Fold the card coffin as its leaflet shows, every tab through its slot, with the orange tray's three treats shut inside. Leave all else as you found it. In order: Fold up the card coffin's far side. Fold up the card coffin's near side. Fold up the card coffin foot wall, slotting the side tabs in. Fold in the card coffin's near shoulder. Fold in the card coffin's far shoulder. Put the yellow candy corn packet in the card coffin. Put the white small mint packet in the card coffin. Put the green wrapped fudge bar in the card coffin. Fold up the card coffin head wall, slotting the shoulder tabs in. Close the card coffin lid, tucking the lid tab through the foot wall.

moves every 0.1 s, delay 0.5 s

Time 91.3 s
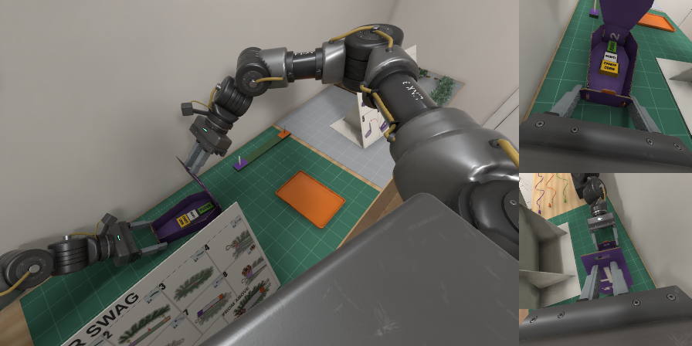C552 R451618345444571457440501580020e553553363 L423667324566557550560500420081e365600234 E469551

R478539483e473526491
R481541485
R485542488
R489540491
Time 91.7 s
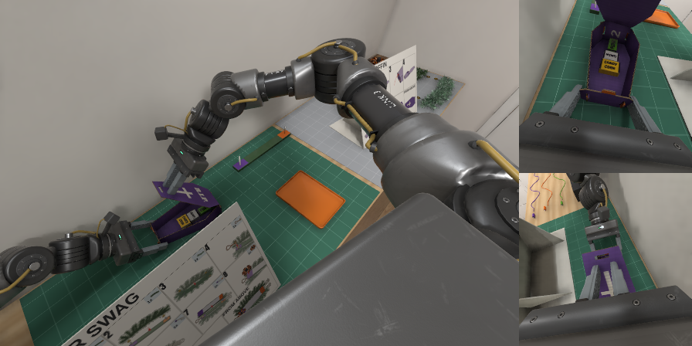C552 R437628335444571457440501580020e539559362 L423668324563561548561501420081e365599235 E469551

R494530496
R498520498
R499513499
R499511499
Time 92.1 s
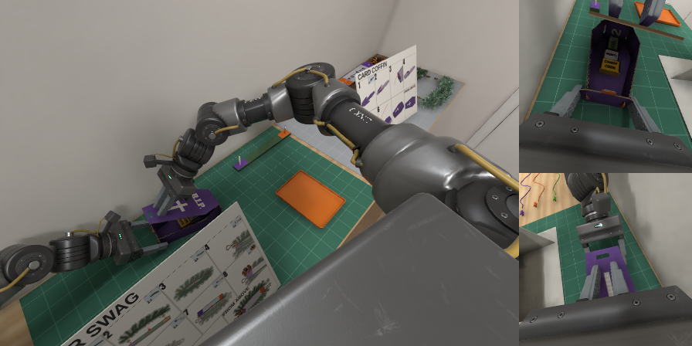C552 R428643328444571457440501580020e528569358 L423667324563561548561500421081e365598235 E469551

R499508500
R500506500
R500505500
R500504500
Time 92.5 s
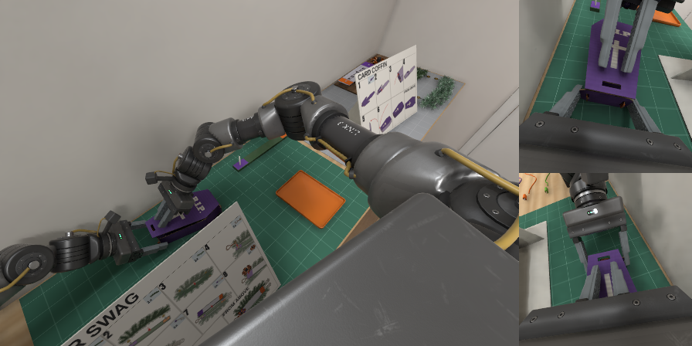C552 R426655326444571457440501580020e523578355 L423667324562562548561500421081e365598235 E469551

hold
hold
R500499500 L500500500500500500523
R501494500
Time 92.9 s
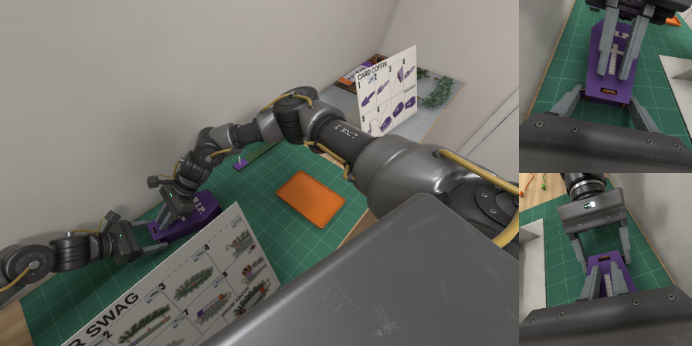C552 R426658326444571457440500580020e522580354 L423667324562562548561500421081e365598235 E469551

R505486502
R510478505500500500540
R519472509500500501540 L497497498
R526468513500500500540 L493494494501501499500
R532467516500500500540 L486487489501500498500
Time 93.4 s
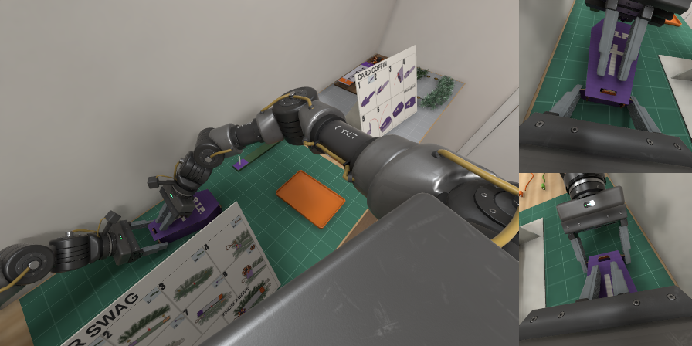C552 R426658326444571457440500580020e522580354 L423667324562562548561501421085e365598235 E469551

R534465517500500500540 L482480484
R533467516500499500537 L480471479499500501500
R530470514 L482463477497501503500
R523478510 L484455477495500506500
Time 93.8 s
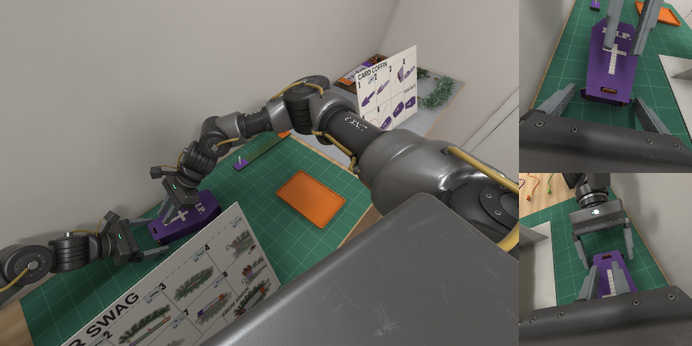C552 R431649329443571458440500580031e527575357 L422667323562562548561500421104e364598235 E469551

R515485507 L487455478494500507500
R507493504 L491464483495500506500
L494475489496501504500
L497488494498501502500
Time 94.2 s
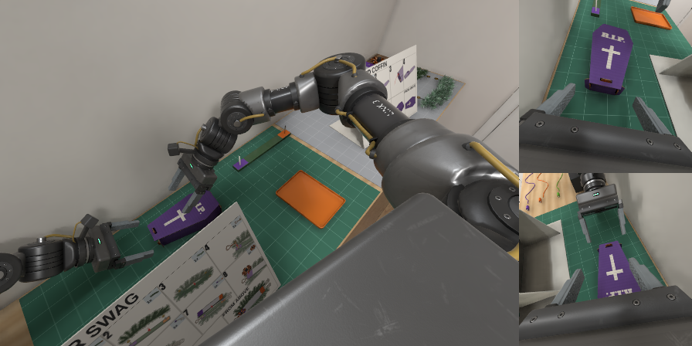C552 R444635335443571458440500580088e542566361 L415658317563562548561500420104e359593228 E469551

hold
L500500500
hold
L500499500
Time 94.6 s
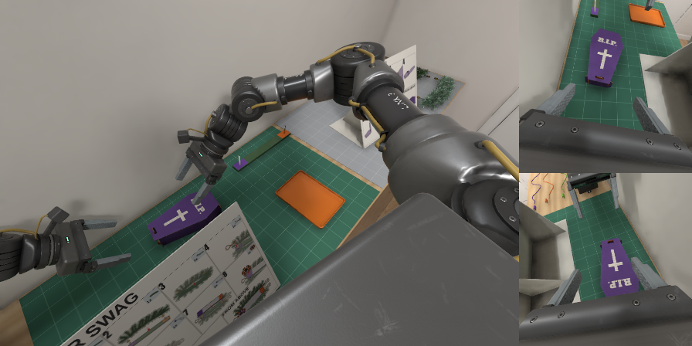C552 R449630338443571458440500580089e549561363 L410642309557570544561500421104e351580221 E469551

hold
hold
L501498499
hold
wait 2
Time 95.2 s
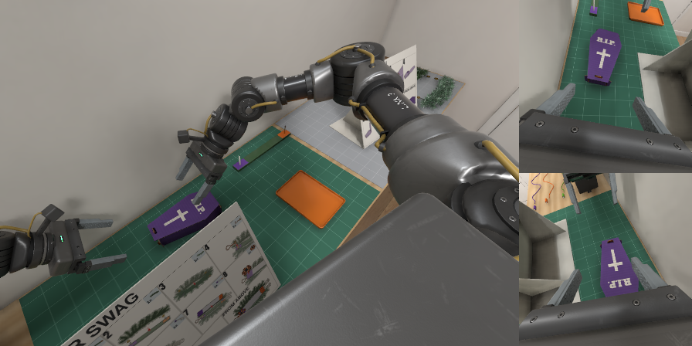C552 R450630338444571457440500580089e549561362 L410640308556571542560500420104e351577221 E469551

hold
hold
hold
hold
hold
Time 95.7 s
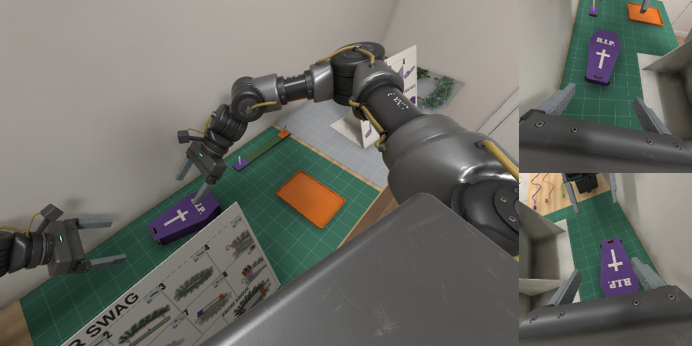C552 R450630338444571457440500580089e549561362 L410639308556571542560500420104e351577220 E469551

hold
hold
hold
hold
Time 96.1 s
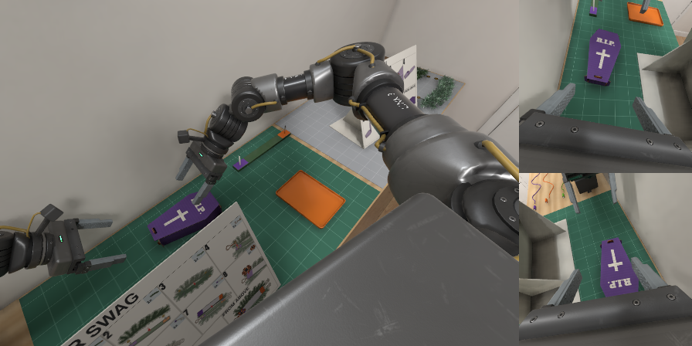C552 R450630338444571457440500580089e549561362 L410639308556571542560500420104e351577220 E469551

hold
hold
hold
hold
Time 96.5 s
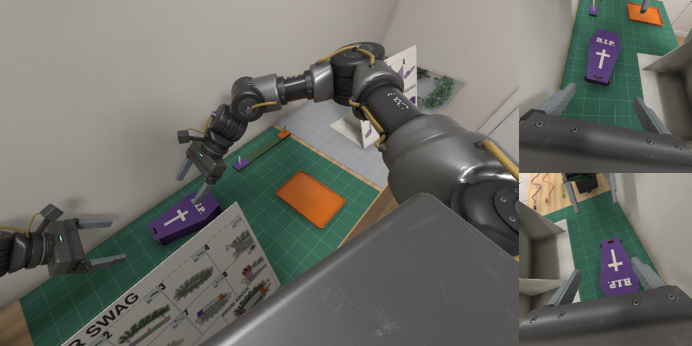C552 R450630338444571457440500580089e549561362 L410639308556571542560500420104e351577220 E469551

done
